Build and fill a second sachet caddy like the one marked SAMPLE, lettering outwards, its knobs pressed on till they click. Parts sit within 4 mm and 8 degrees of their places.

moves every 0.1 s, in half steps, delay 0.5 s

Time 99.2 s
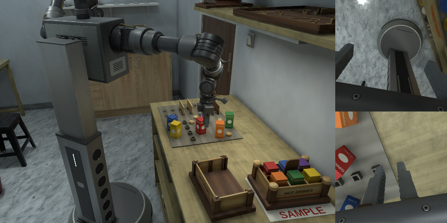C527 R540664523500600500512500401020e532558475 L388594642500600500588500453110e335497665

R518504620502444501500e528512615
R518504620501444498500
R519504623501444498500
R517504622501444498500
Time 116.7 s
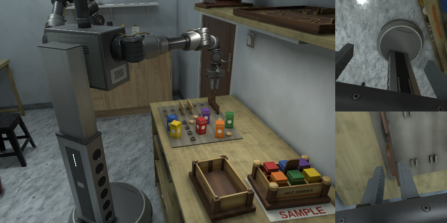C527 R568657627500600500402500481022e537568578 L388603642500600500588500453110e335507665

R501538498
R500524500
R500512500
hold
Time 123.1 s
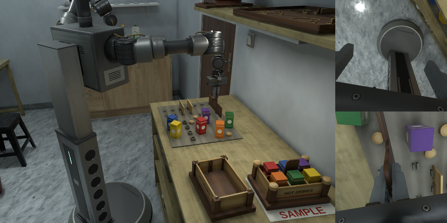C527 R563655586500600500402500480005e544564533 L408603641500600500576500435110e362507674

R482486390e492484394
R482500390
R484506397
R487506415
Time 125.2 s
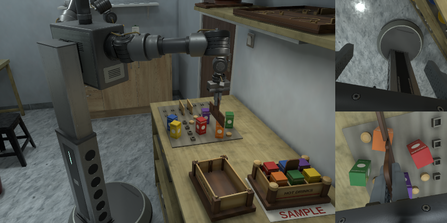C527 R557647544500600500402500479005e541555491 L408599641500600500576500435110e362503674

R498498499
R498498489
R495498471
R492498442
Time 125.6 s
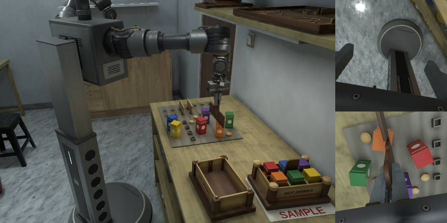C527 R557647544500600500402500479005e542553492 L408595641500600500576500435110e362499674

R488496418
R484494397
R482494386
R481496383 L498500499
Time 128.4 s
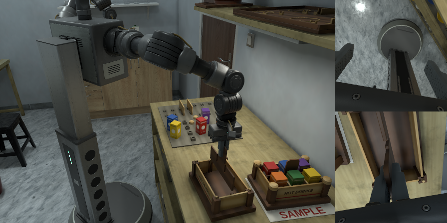C527 R543649437499600500403499476005e491547432 L408596641500600500576500435110e362499674

R502510505501498498500
R503512503
R501512503
R500514500
R498518499
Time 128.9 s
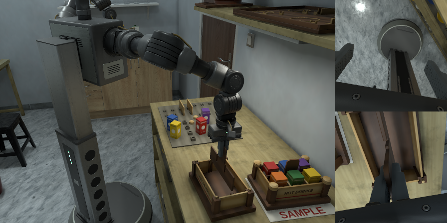C527 R543649437500600500403499476005e491547432 L408595641500600500576500435110e362499674

R500520500
R500522500
R499524502
R498526499e508518503
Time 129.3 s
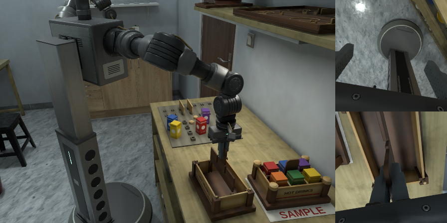C527 R543651438500600500403500475005e492549432 L408595641500600500576500435110e362499674

R500530500e508522503
R500534500
R499540502
R500540500
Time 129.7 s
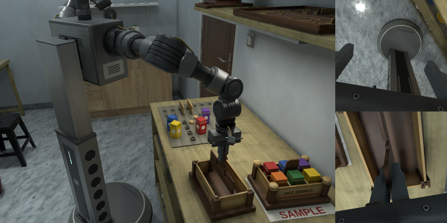C527 R543655438500600500403500475005e493550432 L408595641500600500576500435110e362499674

R500536500
R500526500
hold
R498504499
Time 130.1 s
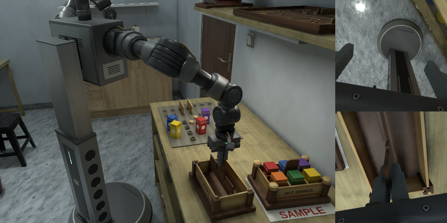C527 R543661437500600500403500475005e494554433 L408596641500600500576500435110e361499674

hold
hold
hold
R500504500499500502510
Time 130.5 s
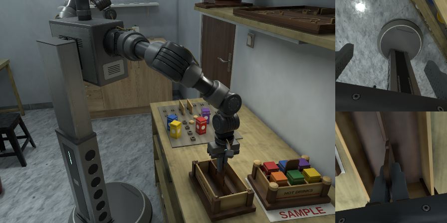C527 R543668438500600500403500475005e497557434 L408595641500600500576500435110e361499674

R500504500499500502509
hold
hold
R500492500
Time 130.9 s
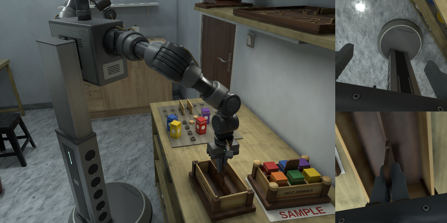C527 R543668437501600500403501475005e497557434 L408596641500600500576500435110e361499674

R500476500
R498456499
R498438499
R497426501
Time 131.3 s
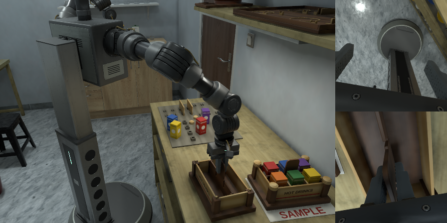C527 R543669437500600500403500475014e498557435 L408596641500600500576500435110e361499674

R499420502e470470488
R500424506e475470492
R499436516e479476493
R493458538500500500506
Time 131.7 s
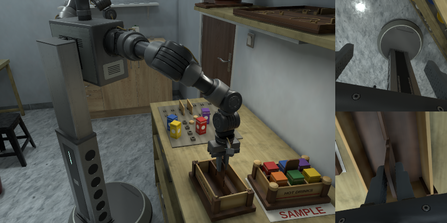C527 R543665437500600500403500475014e496555434 L408595641500600500576500435110e361499674

R491484564500502500500
R485506592
R485516611
R482518621
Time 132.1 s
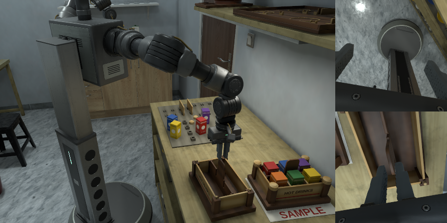C527 R543650438500600500403500475014e491549432 L408595641500600500576500435110e362499674

R481518623
R481518623500502500500
R482518621e564532536
R481518623
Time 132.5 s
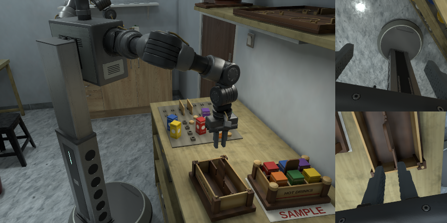C527 R541645449500600500403500476020e490547432 L408595641500600500576500435110e362499674

R481518623
R481518623501502503500
R481518623
R483518623
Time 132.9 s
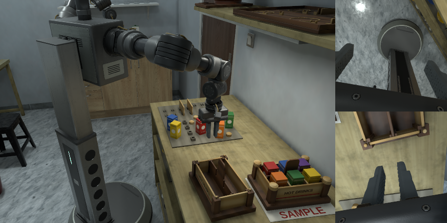C527 R538649472501600499403500476020e499550436 L408595641500600500576500435110e362499674

R481518623
R481518623500502500500
R482518621
R482518621e564532621
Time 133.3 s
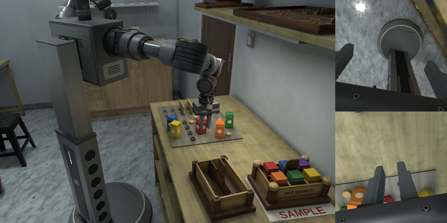C527 R534652496500600499403500477020e514556446 L408595641500600500576500435110e361499674

R481518623e557528631
R481518623e548520637
R481518623500502500500e540510638
R481518623e530500641
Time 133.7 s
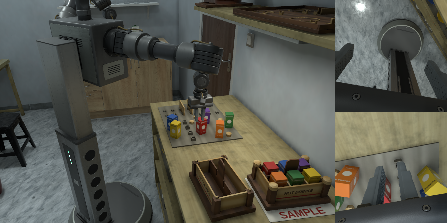C527 R530656520500600500402500478020e529563465 L408595641500600500576500435110e362499674

R481518623e519506637
R481518623e508512632
R481518623e499504633
R481518623501502498500e491500632
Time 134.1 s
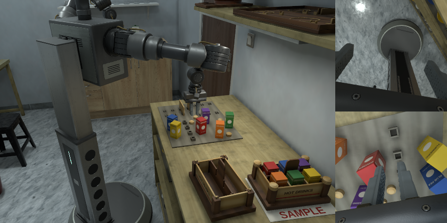C527 R526660543500600499402500479020e541569490 L408596641500600500576500435110e362499674

R481516623e483500625
R481516623
R483516619
R484522602
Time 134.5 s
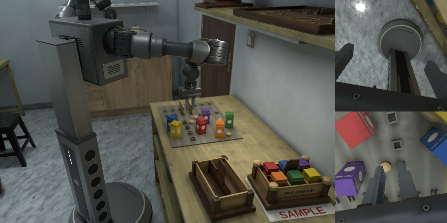C527 R523663567500600499402499480020e544571517 L408596641500600500576500435110e362499674

R487528580502502501500
R491532550
R497532522
R500522506
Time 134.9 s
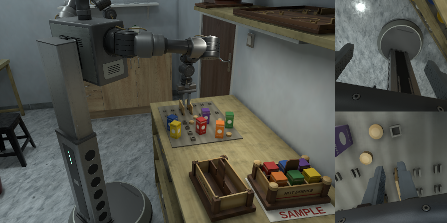C527 R519667591500600499402500481020e541571542 L408595641500600500576500435110e362499674

hold
hold
hold
R499514497
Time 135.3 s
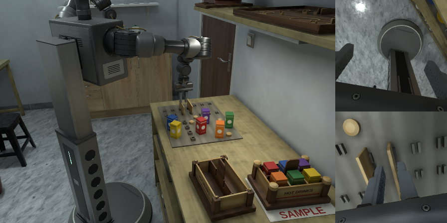C527 R516672607500600499402499482020e535576557 L408596641500600500576500435110e362499674

R497528497
R497532497
R500524500
R500512500
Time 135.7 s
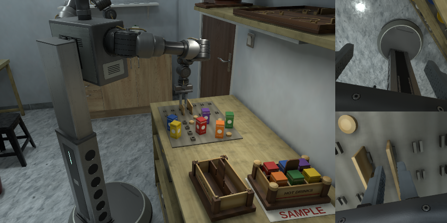C527 R516675608500600500402500482020e534578558 L408595641500600500576500435110e362499674

hold
hold
R500500500500500500480
hold
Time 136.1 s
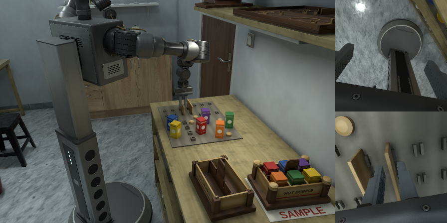C527 R516679608500600500402500482020e533580558 L408596641500600500576500435110e362499674

hold
hold
hold
hold
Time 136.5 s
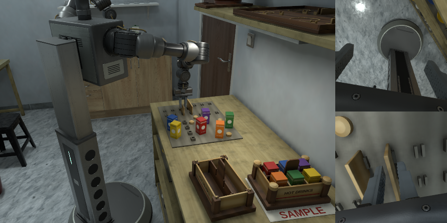C527 R516680608500600500402500482020e533581558 L408596641500600500576500435110e362499674

R500496500
R500486500
R500470500
R501448498e512460496
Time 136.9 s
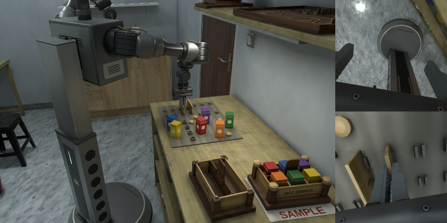C527 R516681608500600500402500482005e533581558 L408596641500600500576500435110e362499674

R503434492500502500500
R507436473500506500500
R515448450500510500500
R525462422500516500500
R532468399500522500500
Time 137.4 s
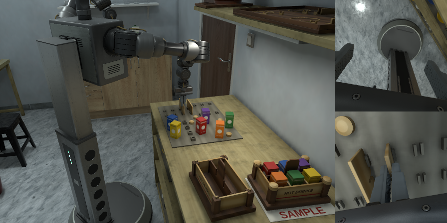C527 R516677608500600500402500482005e533580558 L408596641500600500576500435110e362499674

R535470385499524502500
R535468385499524502500e524466386
R536468388498524499500e518454392
R534468387498524499500e510458383
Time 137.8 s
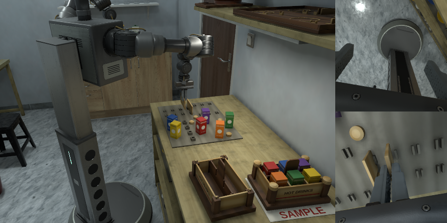C527 R518666602500600500401500486005e537572552 L408596641500600500576500435110e361499674

R535474385500524500500e502472376
R536476383499524502500e493482373
R536486381499524502500
R537490379500526500500
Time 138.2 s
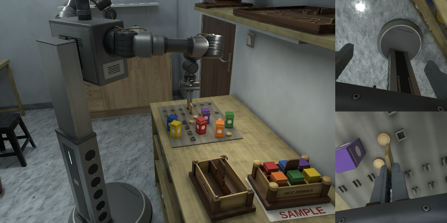C527 R525659580500600500400500502005e544568531 L408595641500600500576500435110e362499674

R538494382500526500500
R538494382498524499500
R536494383498524499500
R536494383498524499500
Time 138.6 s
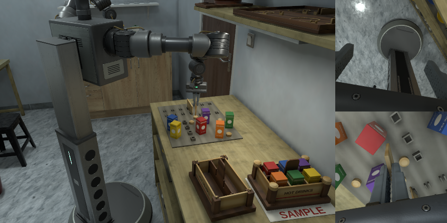C527 R532654558500600500402500518005e545561508 L408596641500600500576500435110e362499674

R536494383500526500500
R538496382500526500500
R538496382501526498500
R536494381499524497500
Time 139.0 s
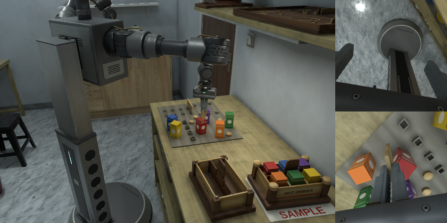C527 R540653535500600500406500535005e539561482 L408596641500600500576500435110e362499674

R536494381498524499500
R536494383500524500500
R536496381500526500500
R538494382498526499500
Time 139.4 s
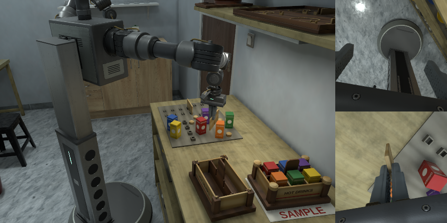C527 R547652512499600500413499550005e528561463 L408596641500600500576500435110e362499674

R538494382498526499500e472482476
R537494384498524499500e482480483
R537494384499524497500
R536494383499524497500
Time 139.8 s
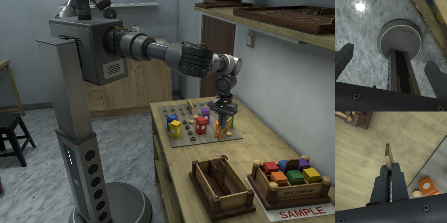C527 R554651489500600500423499564005e517561450 L408596641500600500576500435110e362499674

R531494379500526500500
R522496379500526500500
R500498384498526499500
R469500392498524499500
